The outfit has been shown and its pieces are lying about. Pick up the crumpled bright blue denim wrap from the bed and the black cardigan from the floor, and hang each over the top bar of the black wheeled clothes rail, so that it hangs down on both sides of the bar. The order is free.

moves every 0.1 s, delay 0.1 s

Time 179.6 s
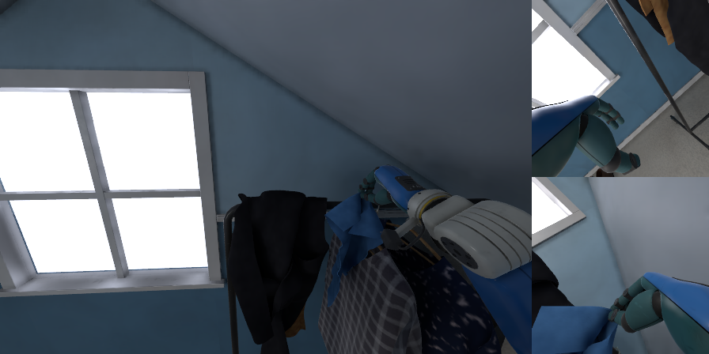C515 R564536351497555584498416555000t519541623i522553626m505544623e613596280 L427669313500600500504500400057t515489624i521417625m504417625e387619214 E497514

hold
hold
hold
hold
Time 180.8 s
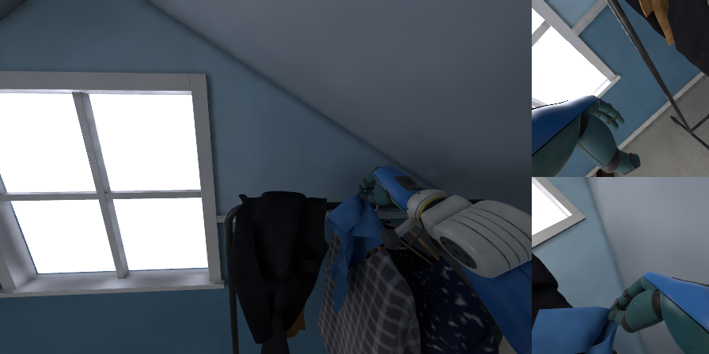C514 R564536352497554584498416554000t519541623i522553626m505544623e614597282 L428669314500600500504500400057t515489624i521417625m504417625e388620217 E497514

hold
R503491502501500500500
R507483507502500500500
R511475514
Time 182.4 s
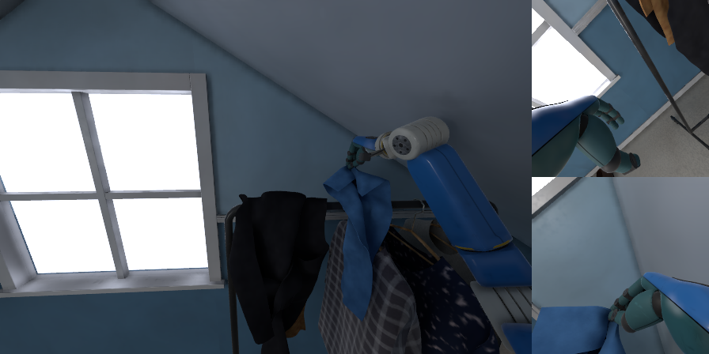C514 R572527392497581559496441581000t519542623i522553626m505544623e603568302 L428669314500600500504500400057t515489624i521417625m504417625e388620216 E497514

R499530522483500499500
R499531517485500499500
R499531512486500499500
R500531510487500499500
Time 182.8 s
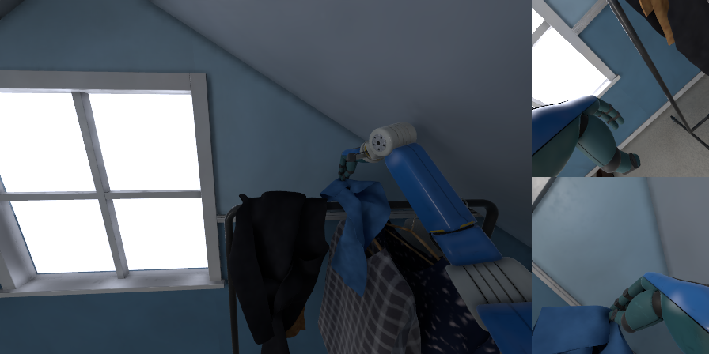C514 R572540401498593538495462593000t519542623i522553626m505544623e597563307 L428669314500600500504500400057t515489624i521417625m504417625e388620216 E497514

R500531508487500499500
R500529507488501499500
R499526506489500499500
R500521504491500500500
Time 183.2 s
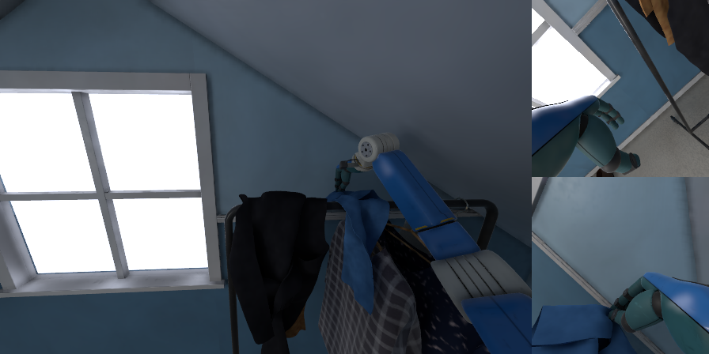C514 R571553404499598520495480598000t519542623i522553626m505544623e592562309 L428669314500600500504500400057t515489624i521417625m504417625e388620216 E497514

R500515503493500500500
R500507501
hold
R501499498
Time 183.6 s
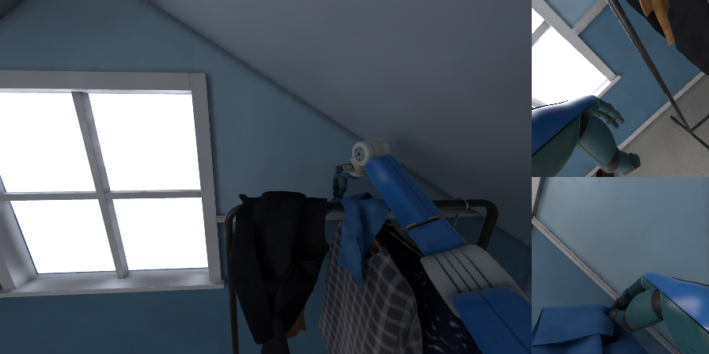C514 R571560406499599510495490599000t519543623i522554626m505544623e589561311 L428669314500600500504500400057t515489624i521417625m504417625e388620216 E497514

hold
hold
hold
hold
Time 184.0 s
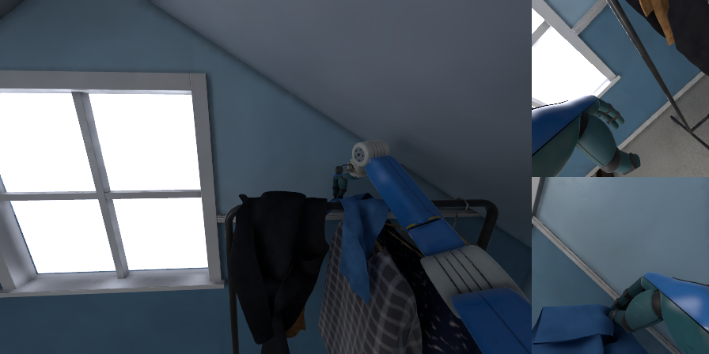C514 R571560406499599510495490599000t519543623i522554626m505544623e589561311 L428669314500600500504500400057t515489624i521417625m504417625e388620216 E497514

hold
hold
hold
hold
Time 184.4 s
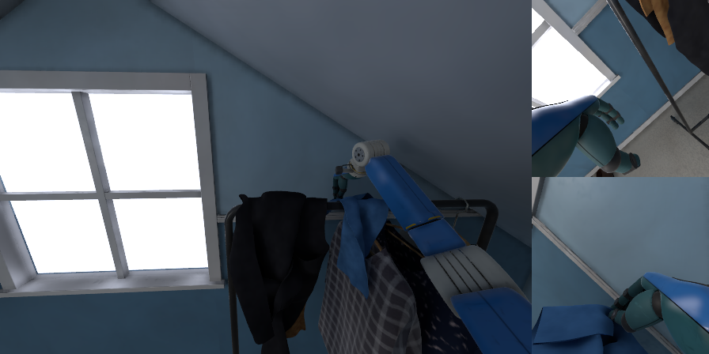C514 R571560406499599510495490599000t519543623i522554626m505544623e589561311 L428669314500600500504500400057t515489624i521417625m504417625e388620216 E497514

hold
R500499501
R500501504
R500502506
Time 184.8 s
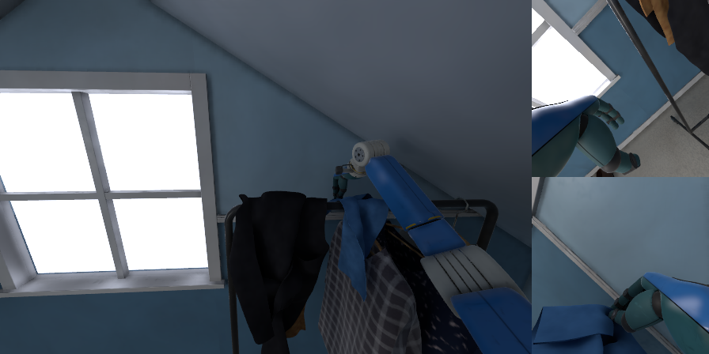C514 R571560406499599510495490599000t519543623i522554626m505544623e589561311 L428669314500600500504500400057t515489624i521417625m504417625e388620216 E497514

R500502506
R500501506
R500501505
R500500503
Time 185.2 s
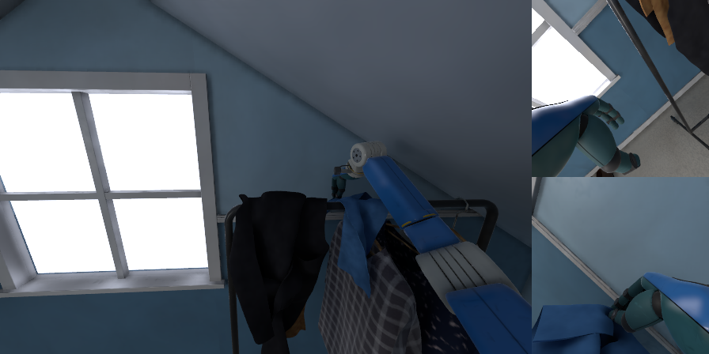C514 R571561409499599510495490599000t519543623i522554626m505544623e587560311 L428669314500600500504500400057t515489624i521417625m504417625e388620216 E497514

hold
hold
hold
Rt501531483i496473486
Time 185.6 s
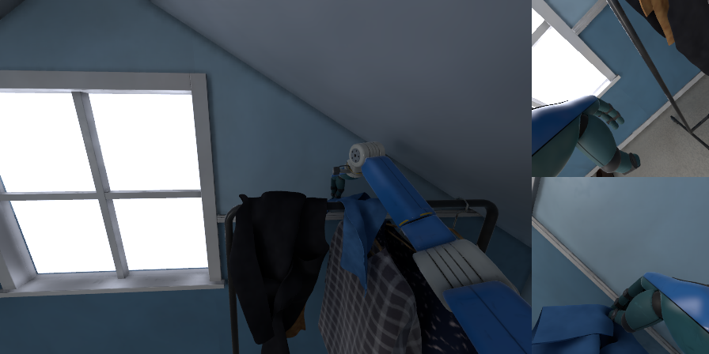C514 R571561410499599510495490599000t519543623i522554626m505544623e586559312 L428669314500600500504500400057t515489624i521417625m504417625e388620216 E497514

Rt499519490i498484492m499502499
Rt497493500i499507499m499517502
Rt495475502i498522500m499528503
Rt495471502i497523499m500532502
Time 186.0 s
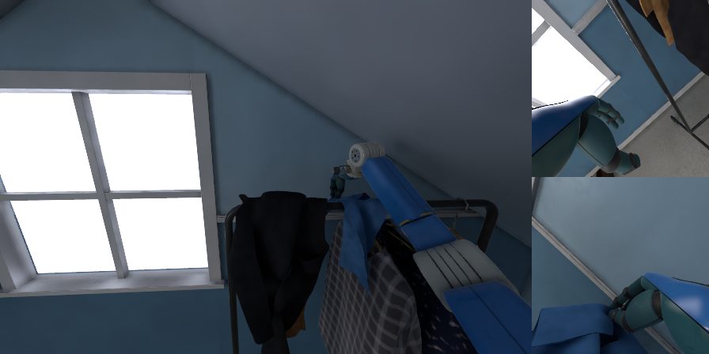C514 R571561410499599510495490599000t520543622i525555626m504548623e586559312 L428669314500600500504500400057t515489624i521417625m504417625e388620216 E497514

Ri498519499m500520501
Rt500491500i499507499
Rm500501500
hold
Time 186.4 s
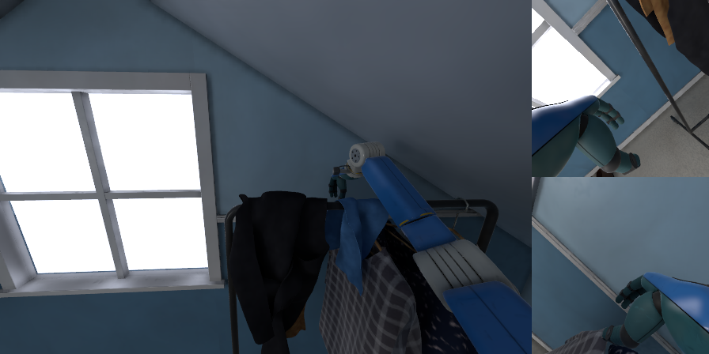C514 R571561410499599510495490599048t515515624i521578625m504578625e586560312 L428669314500600500504500400057t515489624i521417625m504417625e388620216 E497514

hold
hold
hold
hold
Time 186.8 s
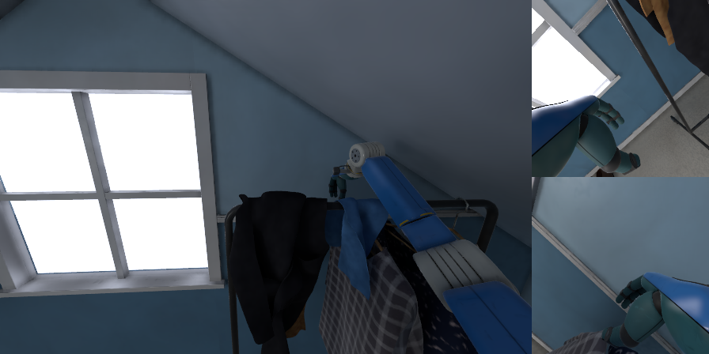C514 R571561410499599510495490599047t515515625i521578625m504578625e586560312 L428669314500600500504500400057t515489624i521417625m504417625e388620216 E497514

hold
hold
hold
hold
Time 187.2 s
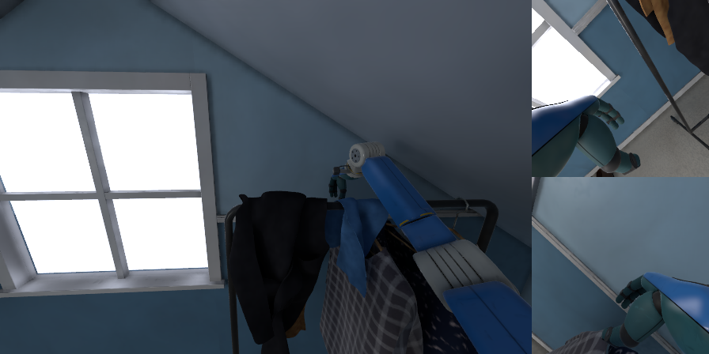C514 R571561410499599510495490599047t515515625i521578625m504578625e586560312 L428669314500600500504500400057t515489624i521417625m504417625e388620216 E497514

hold
hold
hold
hold
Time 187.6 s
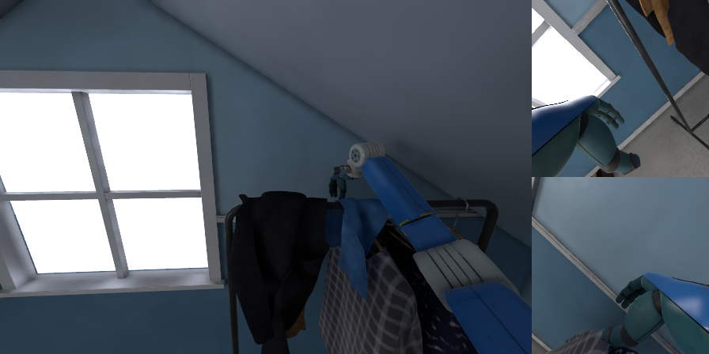C514 R571561410499599510495490599047t515515625i521578625m504578625e586560312 L428669314500600500504500400057t515489624i521417625m504417625e388620216 E497514

hold
hold
hold
hold
